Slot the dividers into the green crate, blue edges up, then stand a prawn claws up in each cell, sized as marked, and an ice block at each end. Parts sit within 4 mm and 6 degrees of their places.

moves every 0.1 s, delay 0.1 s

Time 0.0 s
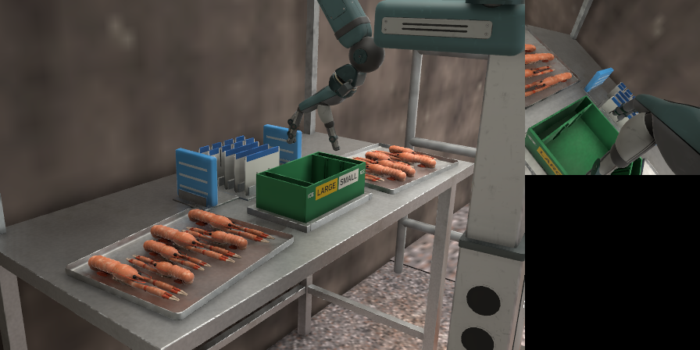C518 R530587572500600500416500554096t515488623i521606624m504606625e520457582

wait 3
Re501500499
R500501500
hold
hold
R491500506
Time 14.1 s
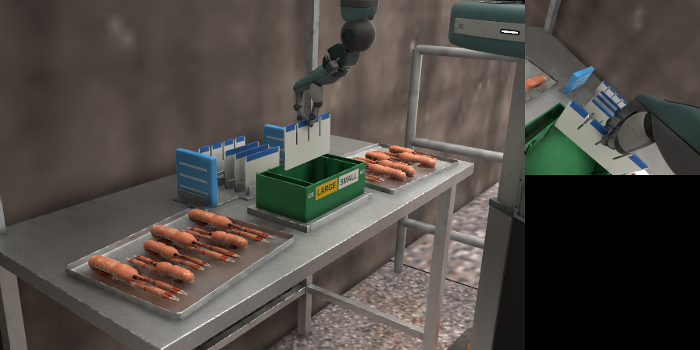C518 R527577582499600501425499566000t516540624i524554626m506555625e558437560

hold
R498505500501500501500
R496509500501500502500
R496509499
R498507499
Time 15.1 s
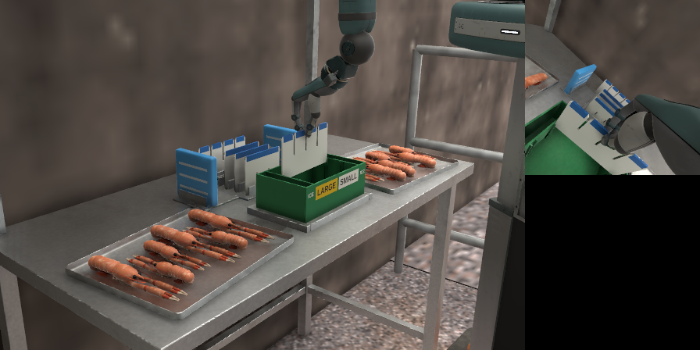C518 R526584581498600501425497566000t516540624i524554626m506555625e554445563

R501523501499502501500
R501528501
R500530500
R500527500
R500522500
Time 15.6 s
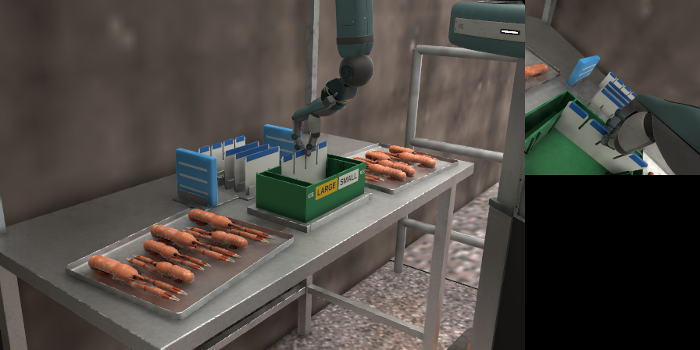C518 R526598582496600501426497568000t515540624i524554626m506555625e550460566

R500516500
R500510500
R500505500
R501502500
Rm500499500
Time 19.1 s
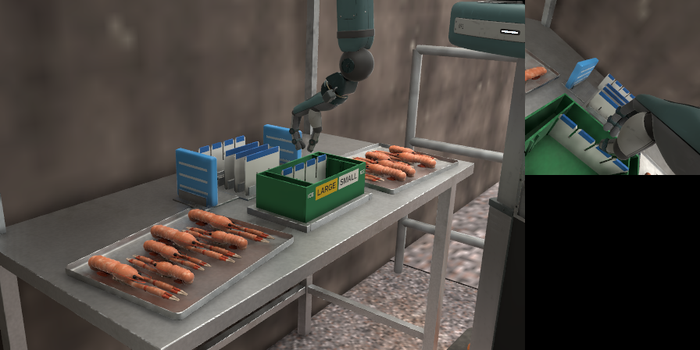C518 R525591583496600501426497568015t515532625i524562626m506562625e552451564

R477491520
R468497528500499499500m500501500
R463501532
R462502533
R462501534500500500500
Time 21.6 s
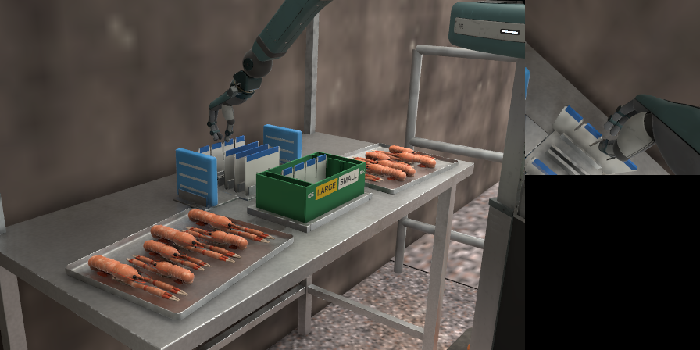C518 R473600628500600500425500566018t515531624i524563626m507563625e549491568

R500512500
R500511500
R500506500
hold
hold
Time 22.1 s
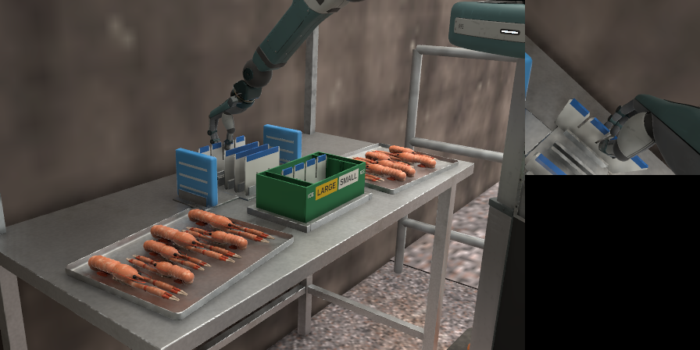C518 R473604628500600500425500566018t515531624i524563626m507563625e549496567

Rt500505500i500494500m500495500
hold
Rt500505500i500493500m500495500
Rt500505500i500493499m500495500
Rt500505500i500493499m500495500
Rt500505500m500495500
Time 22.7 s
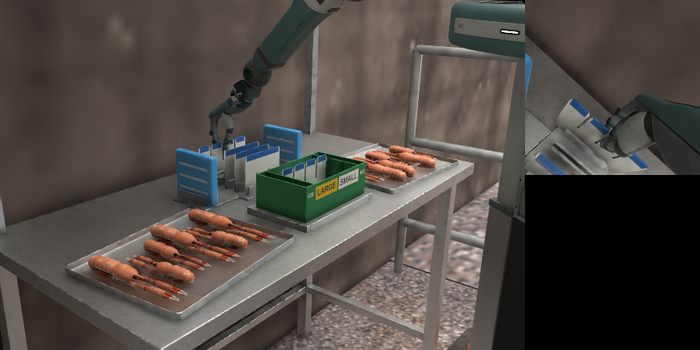C518 R473604628500600500425500566003t515537625i524554626m507557625e549496567

Rt500500499i500499500m500495500
Rt500504498i499498499m500499499
Rt500506498i499497499
Rt500508498m500500499
Rt500506498
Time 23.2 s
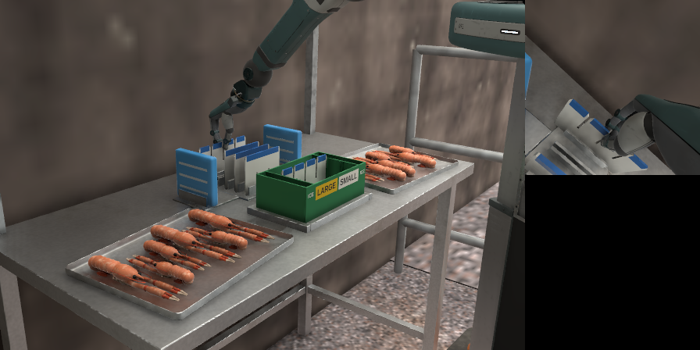C518 R473604628500600500425500566000t515538624i524553626m507554625e549496567

R500498500i499496499m499498499
R500487500
R500474500
R500463500
R500456499
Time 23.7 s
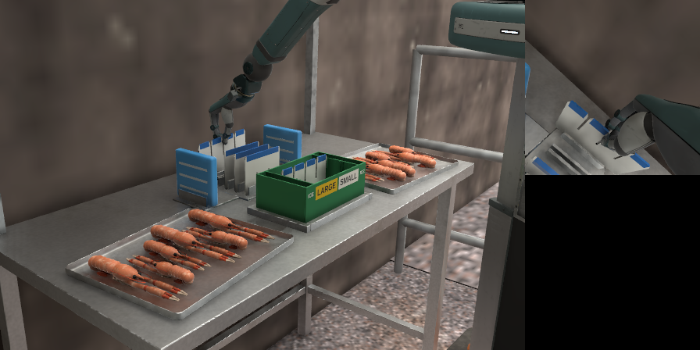C518 R473597628499600500425499566000t515539624i524552626m506554625e548485568

R500453499
R500453500
R502453499
R507455495
R521471482
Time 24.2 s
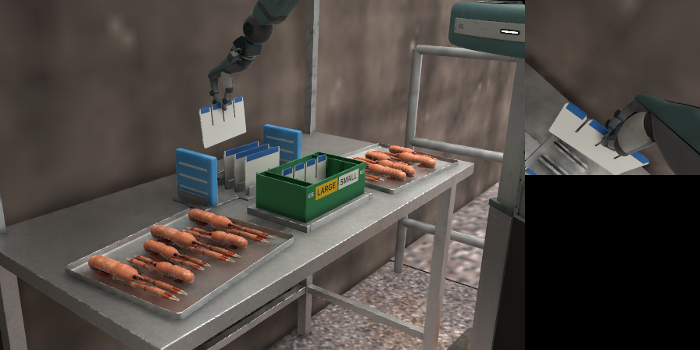C518 R474572628499600501425499566000t515539624i524552626m506554625e550461566

R535490469
R541500463
R542503463
R543504463
R543503463
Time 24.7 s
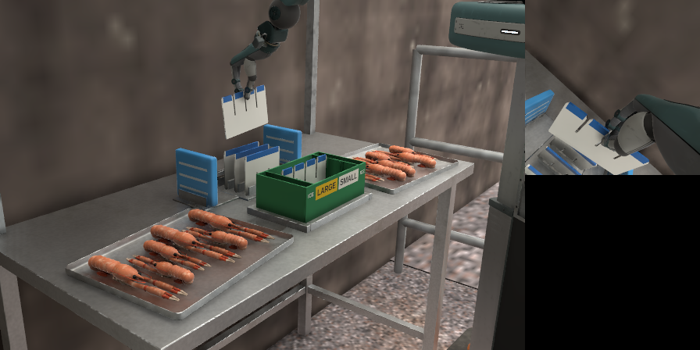C518 R493567611499600501425499566000t515539624i524552626m506554625e556441561

R543502463
R543500463
R543499463
R543498463
R542498463
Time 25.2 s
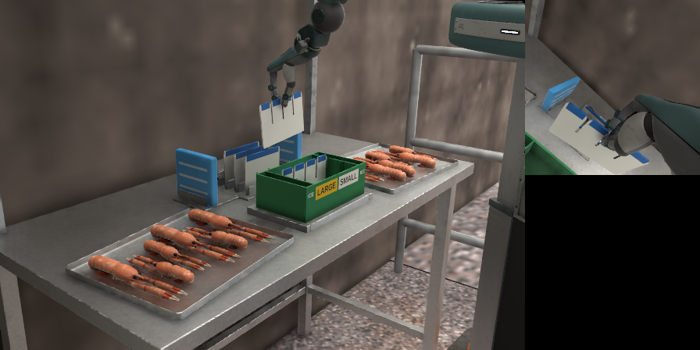C518 R517567591499600501425499566000t515539624i524552626m506554625e561430557

R541500463
R535510469
R526521477
R514526488
R504524496
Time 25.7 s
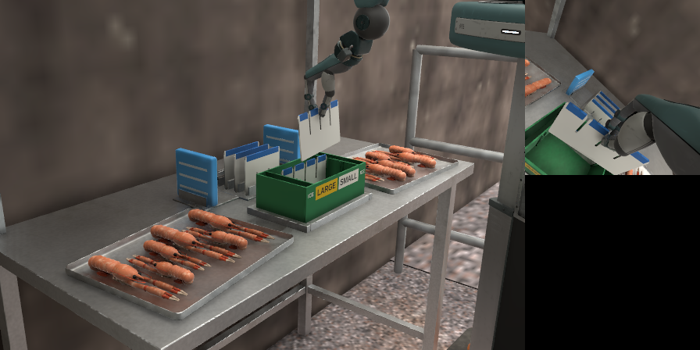C518 R535573575499600501425499566000t515539624i524552626m506554625e559433559

R500515500
hold
hold
R500500500
hold
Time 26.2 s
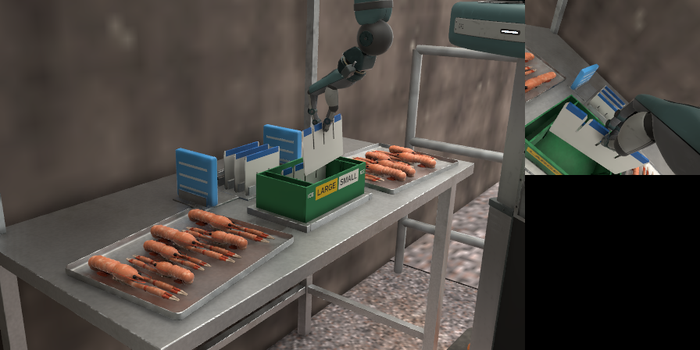C518 R535578575500600500425499566000t515539624i524552626m506554625e557437560

R501502500500502503500
R502504501501505506500
R502505501501505507500t501505499i499496498
R501505501501505506500
R501506500500503504500
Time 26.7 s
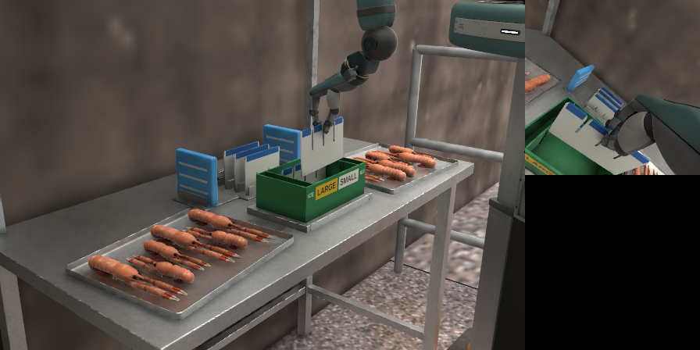C518 R535580575492600502429493570000t515538624i524551625m506554625e556442563

R501507500500502502500
R500507500
R500507500
R500509500501499500500
R500511499
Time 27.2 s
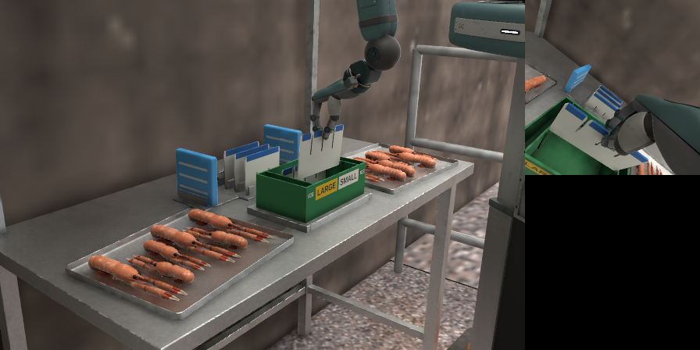C518 R535583575489599502431491572000t515538624i524551625m506554625e554447564

R499517499501499499500
R499523499501498499500
R499528499
R500531499
R500530499
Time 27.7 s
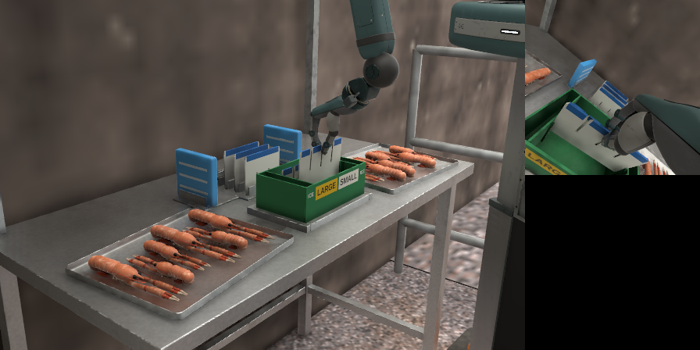C518 R535595575490599503429491570000t515539624i524552625m506554625e551461567

R501525499
R501518499
R501512499
R501506499
hold
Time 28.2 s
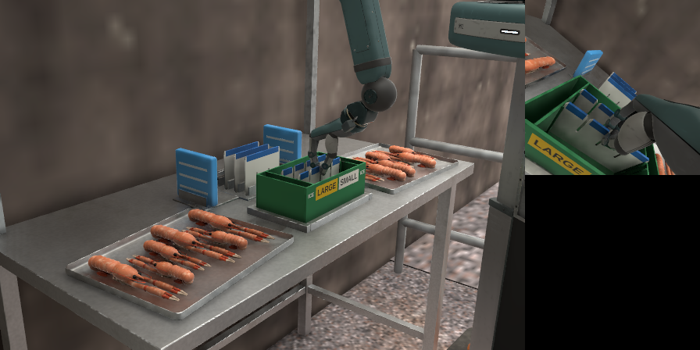C518 R535605575490599503429490570000t515539624i524552625m506555625e549469568

hold
R500500500500500500500
hold
hold
hold
R500500500
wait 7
Rt501504499i499497499m500498499
Rt501501500i500499500m500499500
Rt500499500i500501500m500501500
Rt500497500i500503500m500503500
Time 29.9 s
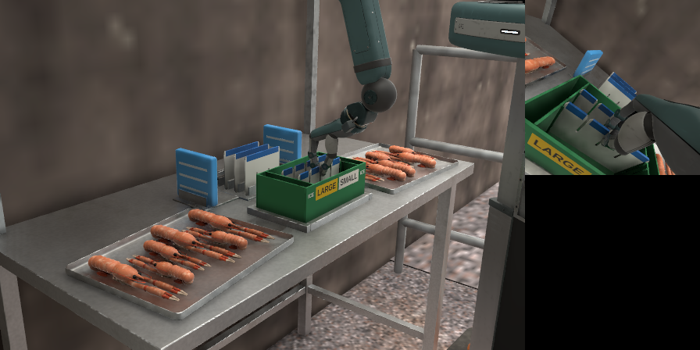C518 R535605575490599503429490570001t515538625i524553626m506555625e549469568

Rt500495500i500506500m500505500
Rt500494500i500509500m500506500
Rt500496500i500506500m500504500
hold
R500499500
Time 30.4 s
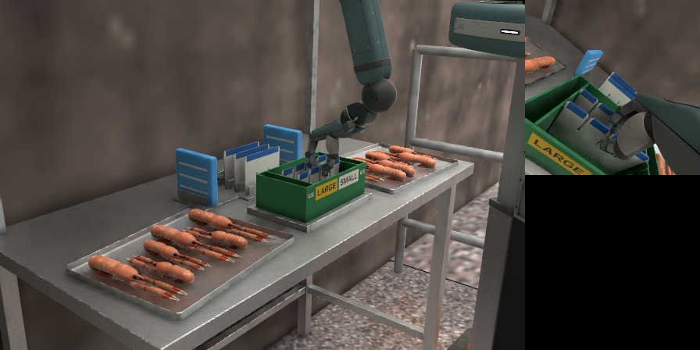C518 R535605575490599503429490570014t515533624i524561625m506561625e549469568

R500494500
R501488500
R501481499
R501477499
R500479500
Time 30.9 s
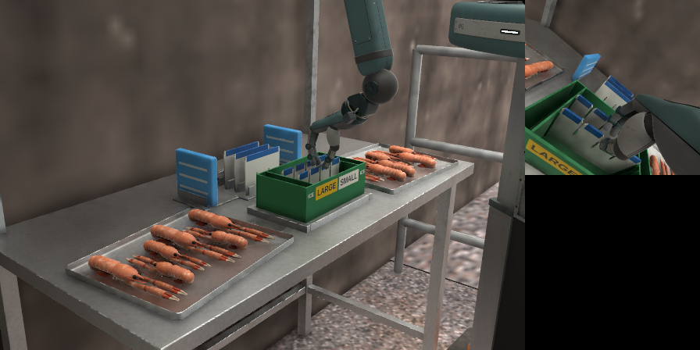C518 R535597575490599504429490570014t515532624i524561625m506561625e550461567

R500484500
R500491500
hold
hold
hold
B497500504
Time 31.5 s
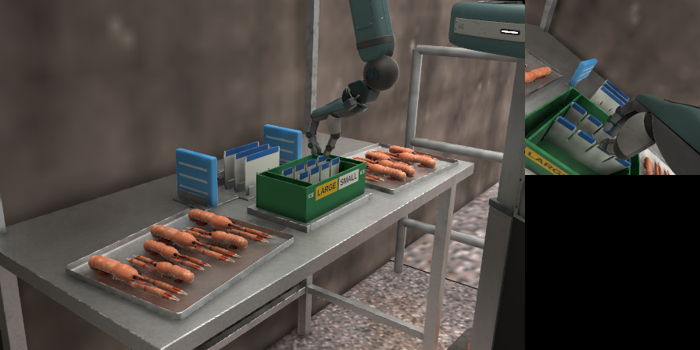C518 R535593575490599503429490570014t515532624i524561625m506561625e551457566

B492500513
B486500523
B479499533
R501500499 B473499541
B468499548
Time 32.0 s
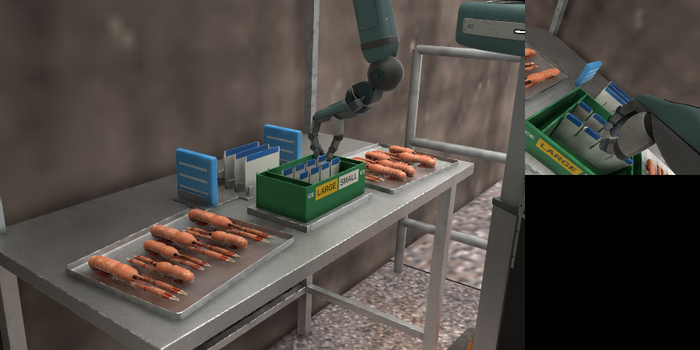C518 R537593569490599503424490564014t515532624i524561625m506561625e555457561

B464498556
B460498565
B456497569
R500499500 B453497574
B451496577
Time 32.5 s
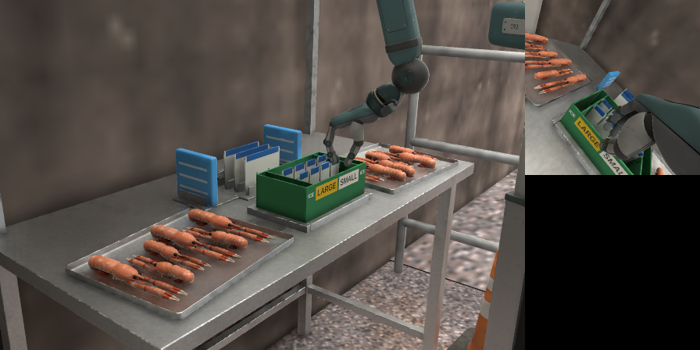C518 R547593555489599500411490545014t515532624i524561625m506561625e567457551

R500500500 B449496579
B448496580
B449496579
B450496578
B451496576
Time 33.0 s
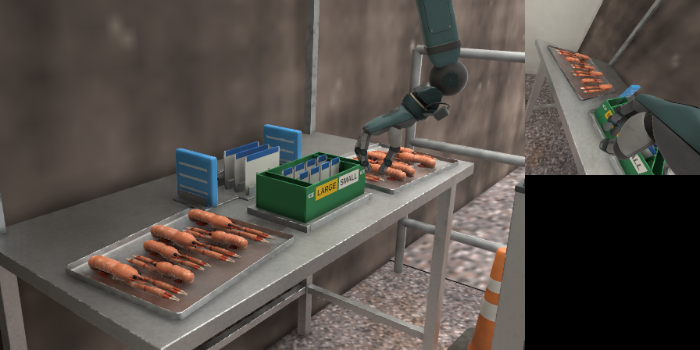C518 R565593540490599497402490516014t515532624i524561625m506561625e584457542

B453497572
B456497567
B460497562
B465498555
B470498546
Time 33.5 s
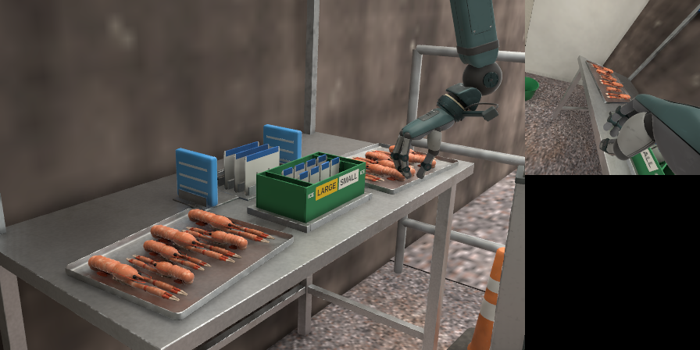C518 R582593533491599494401490490014t515532624i524561625m506561625e600457540

B475498538
R499500500 B481499530
B487499519
B493499511
hold
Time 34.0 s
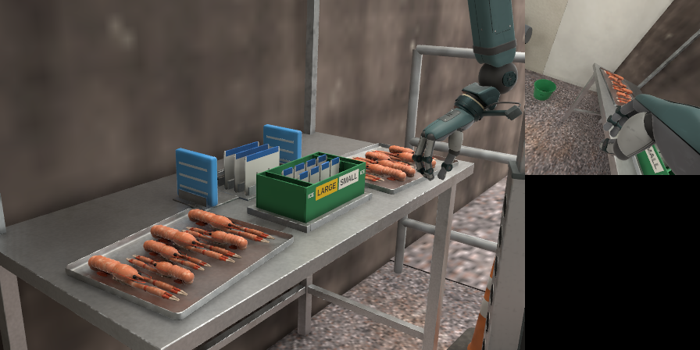C518 R591593532491599493403490479014t515532624i524561625m506561625e607457541

R500500500
hold
hold
Rt501498500i500502500m500499500 B500500500
Rt500489502i499513503m500493494
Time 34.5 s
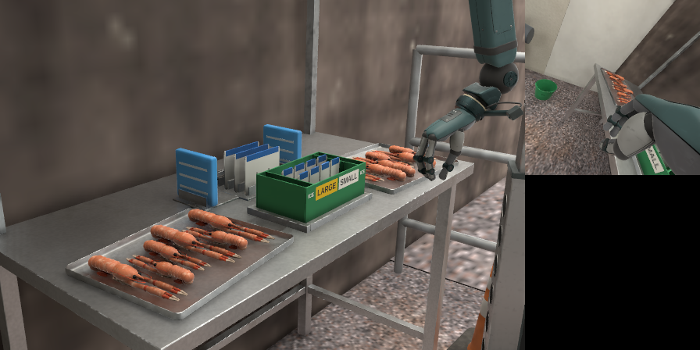C518 R591593532491599493403490479014t515532624i524561625m506561625e607457540

Rt500474502i497528502m499482476
Rt500463499i495535499m500483460
Rt500467497i495531496m500491462
Rt500479497i494518496m501500475
Rm501501489
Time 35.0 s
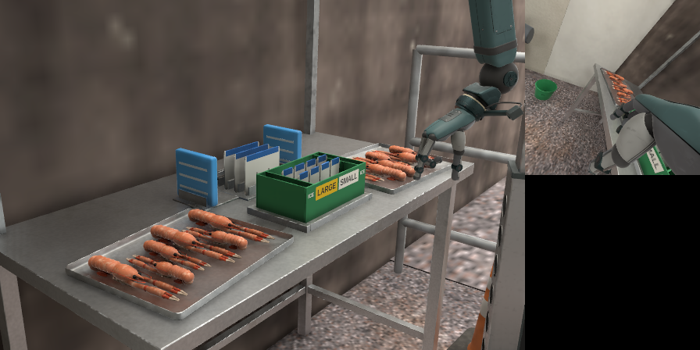C518 R591593532491599493403490479064t515493625i519602625m506542582e607457541

Rm501501495
Rm500500498
R496495500499501500500t500516501i499489502
R489487502498503500500
R477486505496508501500t500513501i500487501
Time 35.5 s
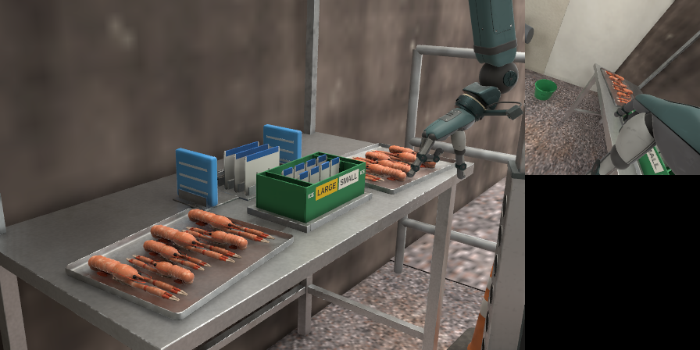C518 R589591532491599493402490481060t515497625i515599625m506544574e607454541

R463491510493512501500t500511500i500489500
R453497514491515501500t500513500i500490500
R450502517490516501500t500512500i500490500
R451505520490516502500t500510500i500490500
R451505523491516502500t500509500i500490500
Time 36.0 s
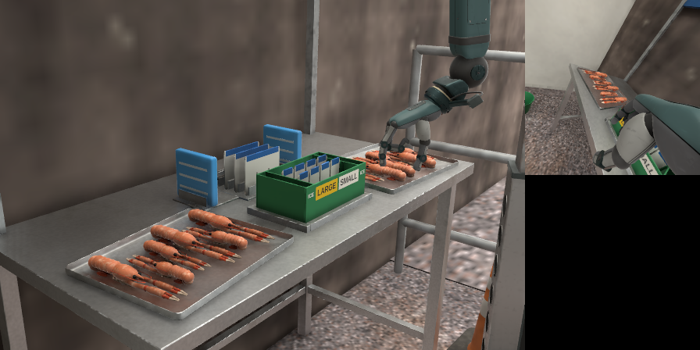C518 R567589538486597481401488507032t515516625i515582626m506543574e605455551

R453505526491516502500t500509500i500488500
R454504528491516503500t500509500i500487500
R455503531491515504500t500503499i500494499
R456502533491515504500t501516495i502483495m500500498
R459501535490515504500t500504499i500494499m500501500
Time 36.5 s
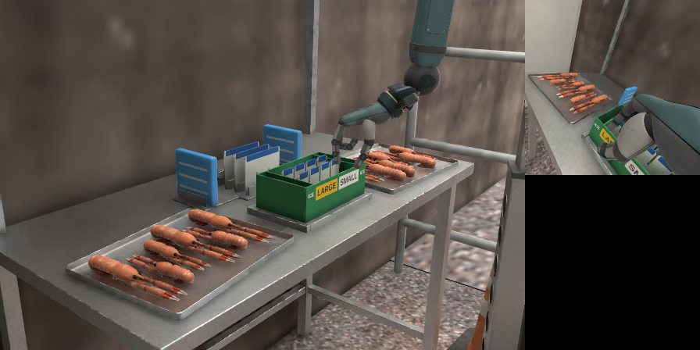C518 R542591551475592470408487537013t515527624i515566625m506543574e602463561

R461500537490515503500t501514496i502485496m500500498
R463498539491515504500t503521492i504478491m500500497
R465497541491514504500t500498501i500502501m500500501
R467496543491514504500t499490504i498513504
R468495545491514505500
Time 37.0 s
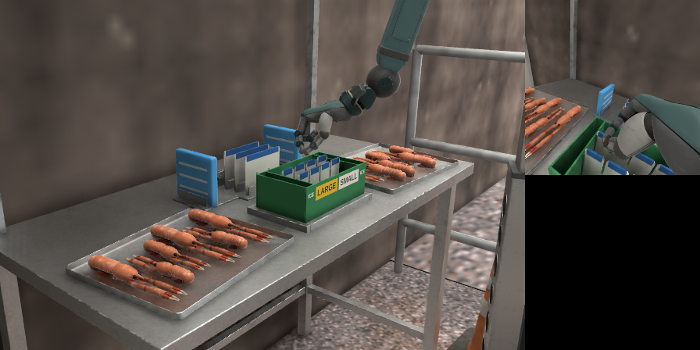C518 R520590571460584463423491563000t516538622i517553623m506544573e601471572

R471495546491514505500
R474495547491514505500
R476497548492513505500
R479500547492513505500
R485505540493511505500
